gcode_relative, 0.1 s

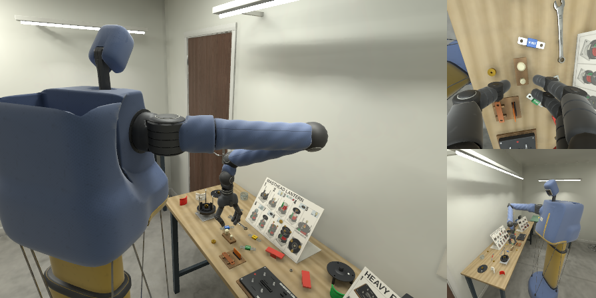R 460 -362 965, 5 -6 -100, 65 -75 8, 42, tips 0 -33 176, 15 31 178, -15 31 178. Base. Camera -682 -697 1780, 90 30 -32, 32 -95 3

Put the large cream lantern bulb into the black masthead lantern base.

G91 G1 X1.1 Y1.3 Z-1.7 A0.0 B0.0 C0.0 S42.0
